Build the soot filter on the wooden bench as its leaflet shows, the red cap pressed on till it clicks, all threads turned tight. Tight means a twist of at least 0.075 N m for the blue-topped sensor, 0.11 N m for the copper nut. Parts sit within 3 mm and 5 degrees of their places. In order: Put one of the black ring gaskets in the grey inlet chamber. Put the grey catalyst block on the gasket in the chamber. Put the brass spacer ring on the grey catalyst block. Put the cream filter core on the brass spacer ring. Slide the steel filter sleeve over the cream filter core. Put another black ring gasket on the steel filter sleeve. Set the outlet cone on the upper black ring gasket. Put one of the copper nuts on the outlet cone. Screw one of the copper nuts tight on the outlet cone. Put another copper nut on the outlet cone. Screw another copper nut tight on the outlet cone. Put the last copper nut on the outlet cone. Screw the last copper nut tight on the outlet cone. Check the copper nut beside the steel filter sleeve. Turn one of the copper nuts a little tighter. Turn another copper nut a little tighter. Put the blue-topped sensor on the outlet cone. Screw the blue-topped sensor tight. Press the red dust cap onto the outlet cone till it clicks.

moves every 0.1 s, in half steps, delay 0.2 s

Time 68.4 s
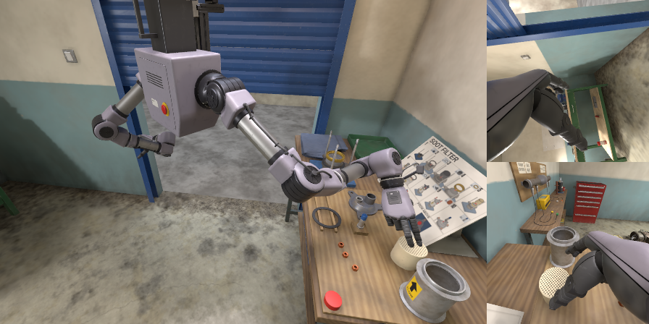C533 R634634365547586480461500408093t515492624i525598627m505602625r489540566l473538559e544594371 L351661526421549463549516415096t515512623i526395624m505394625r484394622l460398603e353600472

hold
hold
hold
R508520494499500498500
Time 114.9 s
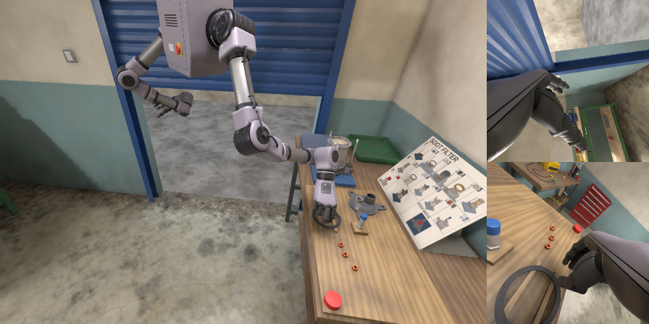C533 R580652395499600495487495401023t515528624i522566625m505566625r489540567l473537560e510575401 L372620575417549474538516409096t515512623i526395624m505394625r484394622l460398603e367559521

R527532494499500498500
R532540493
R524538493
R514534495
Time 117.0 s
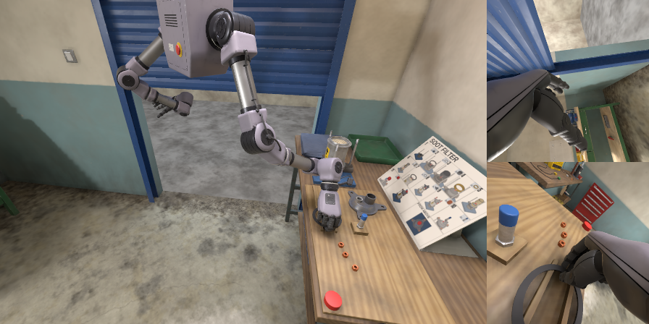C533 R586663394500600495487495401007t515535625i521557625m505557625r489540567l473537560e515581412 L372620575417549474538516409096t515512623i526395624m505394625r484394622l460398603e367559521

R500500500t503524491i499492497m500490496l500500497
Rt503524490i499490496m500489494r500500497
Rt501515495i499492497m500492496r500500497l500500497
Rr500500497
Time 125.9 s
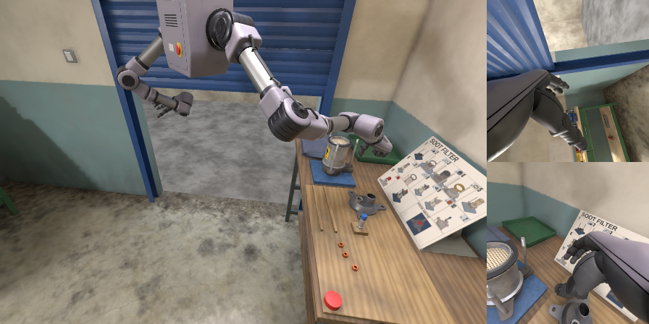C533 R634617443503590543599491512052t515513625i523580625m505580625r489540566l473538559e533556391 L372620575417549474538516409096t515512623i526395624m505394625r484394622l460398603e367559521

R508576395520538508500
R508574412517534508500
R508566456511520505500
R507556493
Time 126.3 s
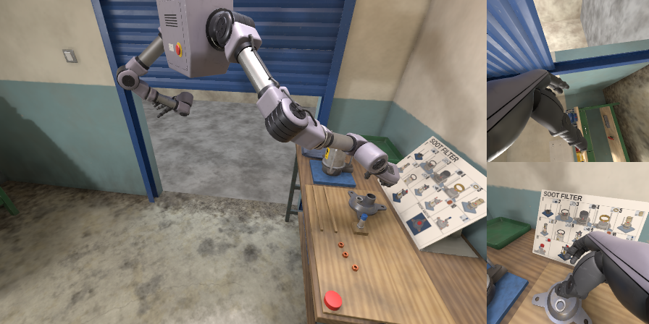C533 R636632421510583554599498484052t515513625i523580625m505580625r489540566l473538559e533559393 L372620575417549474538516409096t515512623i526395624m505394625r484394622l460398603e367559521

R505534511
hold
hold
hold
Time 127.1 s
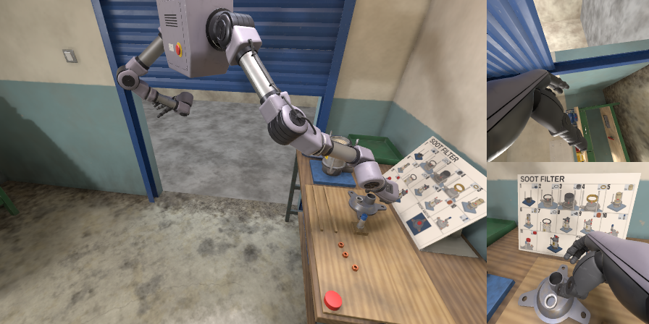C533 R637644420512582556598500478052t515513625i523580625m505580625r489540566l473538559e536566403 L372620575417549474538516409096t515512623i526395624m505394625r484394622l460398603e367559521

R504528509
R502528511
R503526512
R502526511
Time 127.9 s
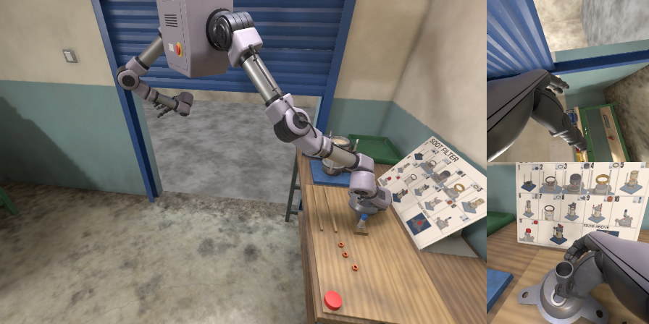C533 R638654425513582556597500478052t515513625i523580625m505580625r489540566l473538559e541570414 L372620575417549474538516409096t515512623i526395624m505394625r484394622l460398603e367559521

Rt500502500i500498500m500498500
Rt500506500i500495500m500495500
hold
Rt500505500i500495500m500495500
Rt500499500i500495500m500495500
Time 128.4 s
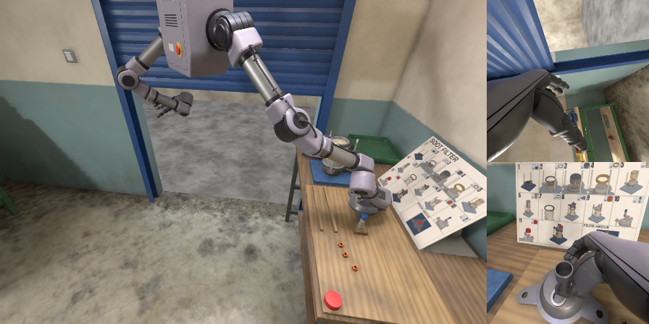C533 R638654424513582556597500478045t515516625i523577625m505577625r489540566l473538559e542570414 L372620575417549474538516409096t515512623i526395624m505394625r484394622l460398603e367559521

Rt500499500i500495500m500495500
Ri500495500m500495500
Ri500495500m500495500
Ri500498500m500495500
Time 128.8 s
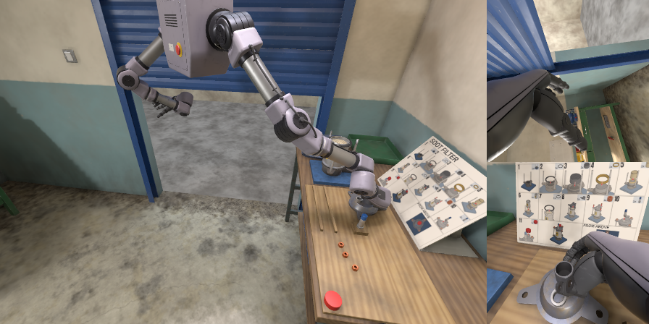C533 R638654424513582556597500478040t515516625i523571625m505571625r489540566l473538559e542570414 L372620575417549474538516409096t515512623i526395624m505394625r484394622l460398603e367559521

Rt500502500i500499500m500499500
Rt501512498i500495499m500496498l500500499
Rt502525495i499488497m500490496r500500497l500500498
Rt503534489i499482494m500484493l500500497
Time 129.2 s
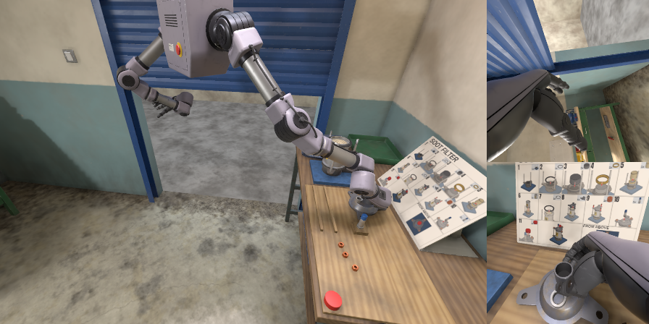C533 R638654424513582556597500478034t515519624i522569626m505568625r489540566l473538559e542570414 L372620575417549474538516409096t515512623i526395624m505394625r484394622l460398603e367559521

Rr500500497
Rt504534488i498480494m500482493r500500497l500500498
Rl500500498
Rt503526492i499484495m500486495r500500497l500500498
Rt504527492r500501497l500500498
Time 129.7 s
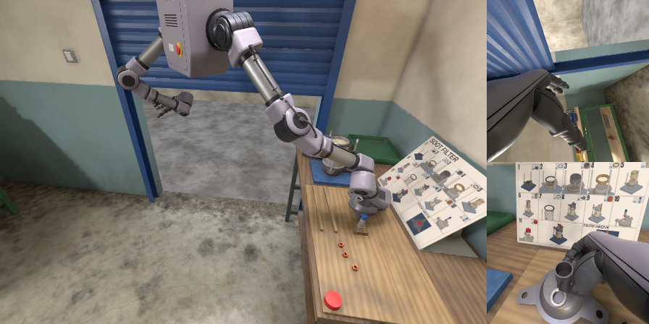C533 R638654424513582556597500478030t514522624i522568625m505566625r489540561l473538556e542570414 L372620575417549474538516409096t515512623i526395624m505394625r484394622l460398603e367559521

Rt504530490i499482494m500485494l500501498
R500496500t503524494i499486496m500488496r500501497l500501498
R500470500t504526493i499485496r500501498l500501498
R502436499t504529491i499483495m500485494
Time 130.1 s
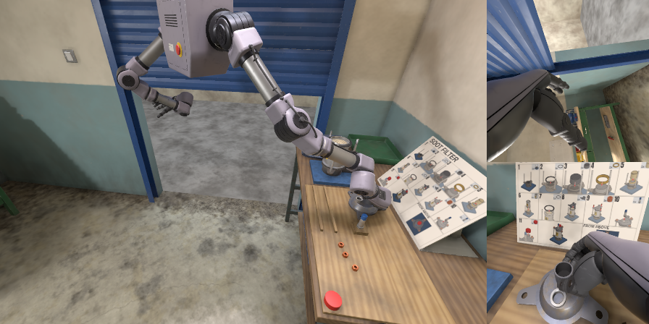C533 R638654424513582556597500478030t514522624i522568625m505566625r488541558l473538553e541570414 L372620575417549474538516409096t515512623i526395624m505394625r484394622l460398603e367559521

R503404498t505533488i499482494m500484493r500501499l500501499
R504388502t506535488m500484493
R507386517l500501499
R513388533
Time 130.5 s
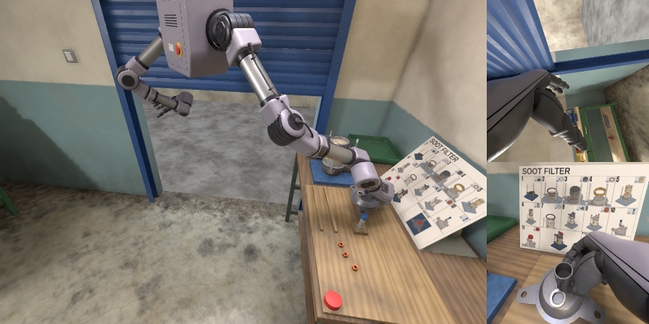C533 R638644424513583555597500478030t514521624i522567625m505565625r488542556l472539552e535568404 L372620575417549474538516409096t515512623i526395624m505394625r484394622l460398603e367559521

R522396557
R530400579
R535402593
R534408596
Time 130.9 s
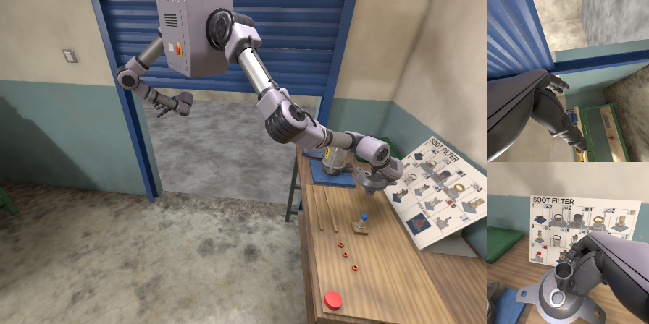C533 R641619433513583555597500478030t514521624i522567625m505565625r488543556l472540551e534558394 L372620575417549474538516409096t515512623i526395624m505394625r484394622l460398603e367559521

R522416606
R504426616
R476446621
R455462618
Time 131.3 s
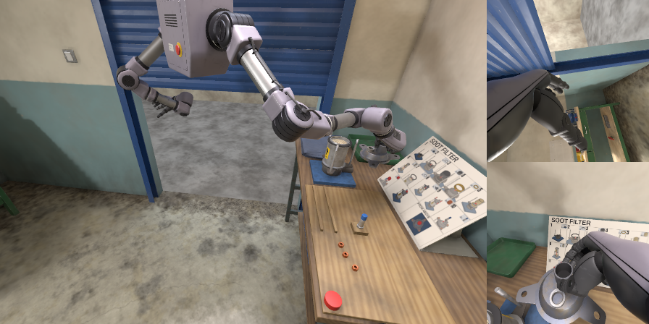C533 R646601453513582555597500477030t514521624i522567625m505565625r488543556l472540551e539564403 L372620575417549474538516409096t515512623i526395624m505394625r484394622l460398603e367559521

R439476620
R438484611
R456502577
R476516546
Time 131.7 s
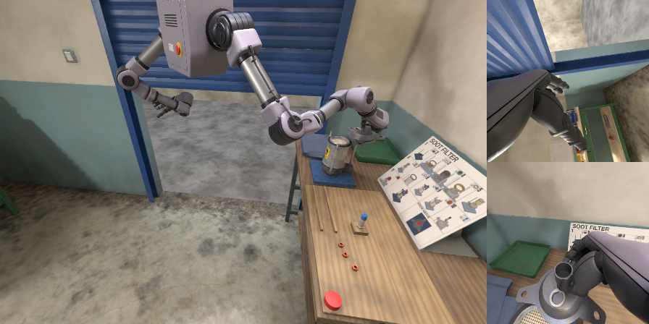C533 R636594478513582555597500477030t514521624i522567625m505565625r488543556l472540551e535577420 L372620575417549474537516409096t515512623i526395624m505394625r484394622l460398603e367559521

R491518516
hold
hold
hold
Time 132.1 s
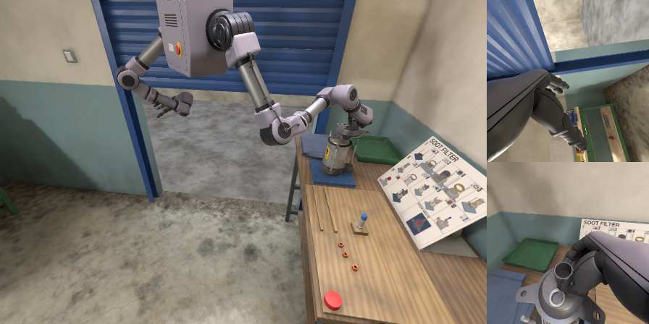C533 R631597486513582555597500477030t514521624i522567625m505565625r488543556l472540551e532582427 L372620575417549474538516409096t515512623i526395624m505394625r484394622l460398603e367559521

R482502502496496505500t506535488i498482494
R465508502494494509500
R463514503496496508500
R477516501496498505500
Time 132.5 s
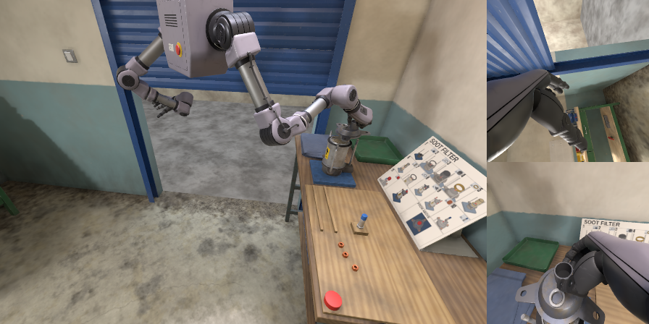C533 R630597486512583555598500478030t514521624i522567625m505565625r488543556l472540551e531582427 L372620575417549474538516409096t515512623i526395624m505394625r484394622l460398603e367559521

R491518501
R497518499
hold
hold
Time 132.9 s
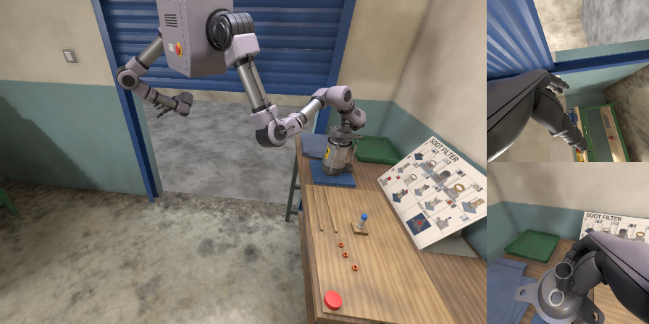C533 R624601487507585552598504480030t515521624i522567625m505565625r488543556l472540551e527584427 L372620575417549474538516409096t515512623i526395624m505394625r484394622l460398603e367559521

hold
hold
hold
R502500499
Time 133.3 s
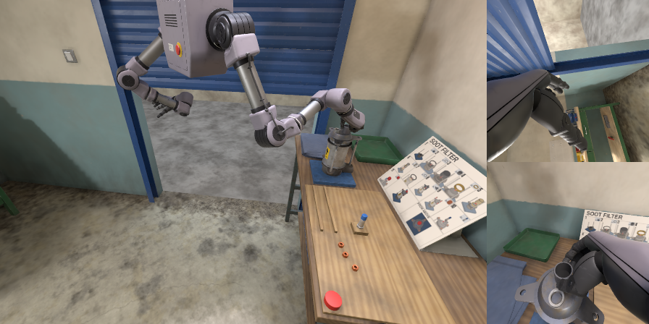C533 R624603487507585552598504480030t515521624i522567625m505565625r488543556l472540551e527584427 L372620575417549474538516409096t515512623i526395624m505394625r484394622l460398603e367559521

R502504499500498500500
R500508500
R500508500500498500500
R502506499500498500500
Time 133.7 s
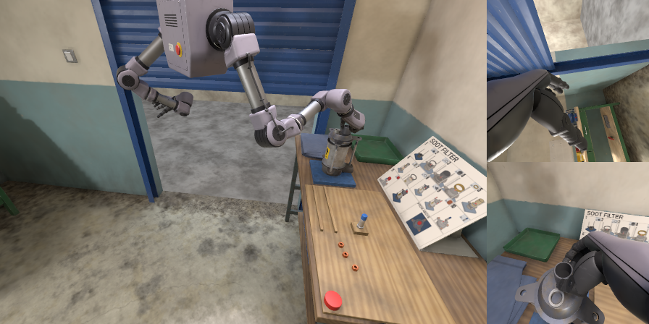C533 R624603487507585552598503481030t515521624i522567625m505565625r488543556l472540551e527584427 L372620575417549474538516409096t515512623i526395624m505394625r484394622l460398603e367559521

R502506499
R502508499
R500508500
R500508500
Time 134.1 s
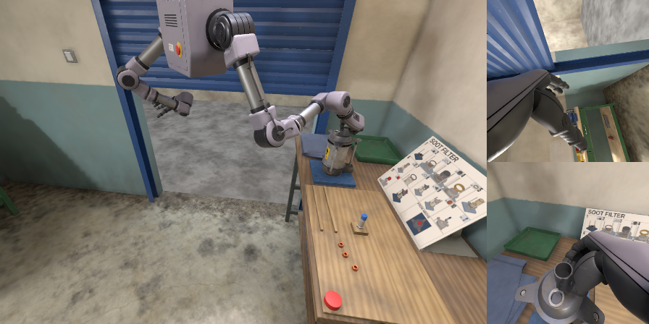C533 R624605487507585552598503482030t515521624i522567625m505565625r488543556l472540551e527584427 L372620575417549474538516409096t515512623i526395624m505394625r484394622l460398603e367559521

R502506499
R502508499
R502508499
R499508498
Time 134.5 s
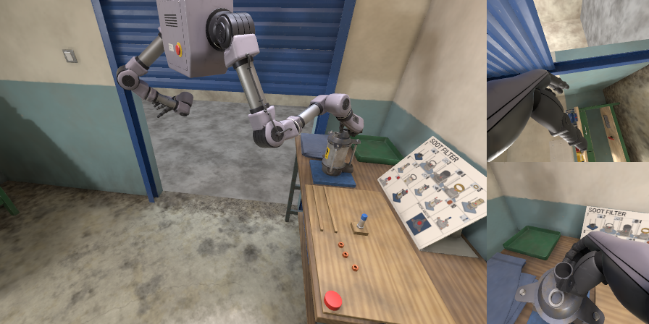C533 R624608487507585552598503482030t515521624i522567625m505565625r488543556l472540551e526585428 L372620575417549474538516409096t515512623i526395624m505394625r484394622l460398603e367559521

R500498500t505536487m500486494
hold
R500498500
hold
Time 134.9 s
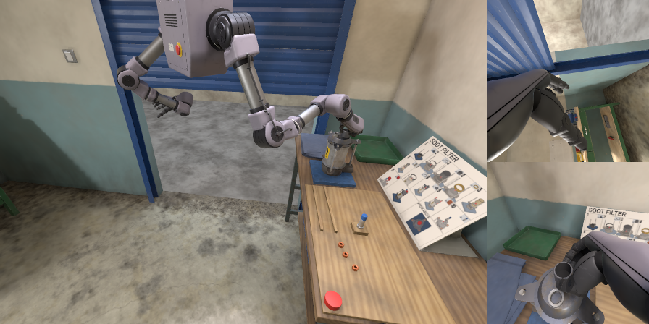C533 R625608487507585552598503482030t515521624i522567625m505565625r488543556l472540551e526585428 L372620575417549474538516409096t515512623i526395624m505394625r484394622l460398603e367559521

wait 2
R500500500t504531490i499484495m500488495
Rt502513497i499493498m500495498
Rt500499500i500501500m500501500
hold
Ri500501500
Rt501500500m500501500
Rt500499500i500502500m500502500
Rt500496500i501506500m500507500r500499502l500499502
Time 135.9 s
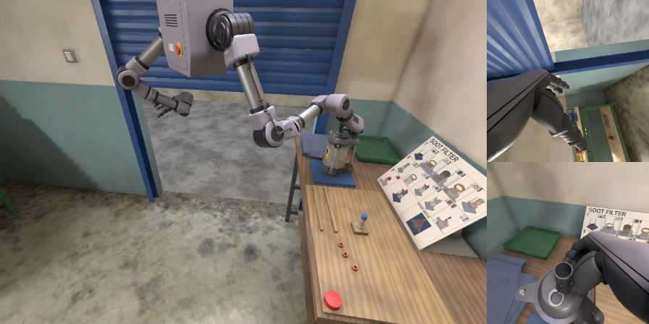C533 R625608487507585552598503482034t515518625i522569625m505567625r488543556l472540551e526585428 L372620575417549474538516409096t515512623i526395624m505394625r484394622l460398603e367559521

Rt500495500i501508500m500509500r500499505l500499504
Rt500498500i501506500r500499506l500499504
Rt500501500i500502500r500499505l500499505
Rt500503500r500499505l500499504
Rr500499504l500499504
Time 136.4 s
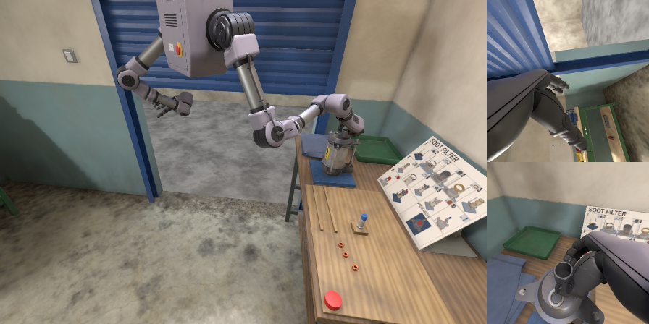C533 R625608487507585552598503482046t515514625i523576626m505576625r488542560l473539554e526584428 L372620575417549474538516409096t515512623i526395624m505394625r484394622l460398603e367559521

hold
hold
R500476500
R500454500
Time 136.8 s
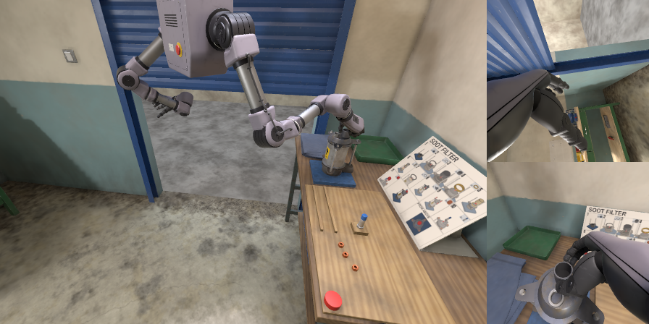C533 R625608487507585552598503482044t515517625i523576626m505576625r489540565l473538559e526584428 L372620575417549474538516409096t515512623i526395624m505394625r484394622l460398603e367559521

R500444500
R500452500
R500470500
hold
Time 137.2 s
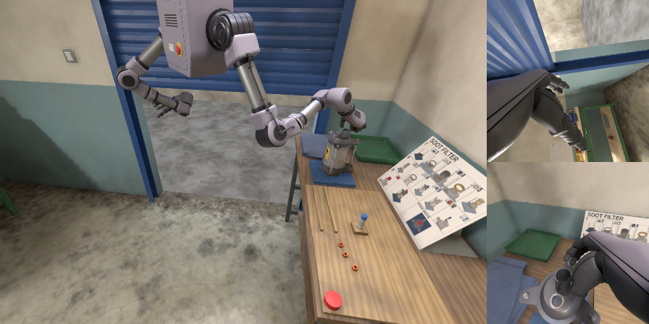C533 R625600487507585552598503482044t515517625i523576626m505577625r489540566l473538559e528583426 L372620575417549474538516409096t515512623i526395624m505394625r484394622l460398603e367559521

hold
hold
hold
Rt500497501i501504501m500495498
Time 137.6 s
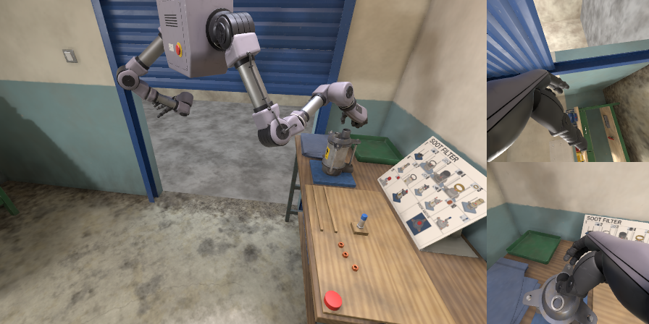C533 R625597487507585552598503482044t515517625i523576626m505577625r489540566l473538559e530582425 L372620575417549474538516409096t515512623i526395624m505394625r484394622l460398603e367559521

Rt499488501i501514502m500480487
Rt500478500i502522500m500472471
Rt500476498i502522498m500474459
Rt500482497i501515497m500488465
Rt500491498m500496483
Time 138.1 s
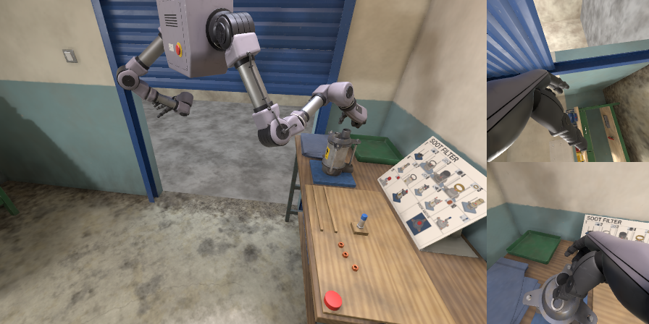C533 R625597487507585552598503482061t515497625i525598626m505547595r489540566l473538559e530582425 L372620575417549474538516409096t515512623i526395624m505394625r484394622l460398603e367559521

Rm500499494
Rm500500497
Rm500500497
R498502497t500501500i499494501
R491512472497502499500t500505501i499491501
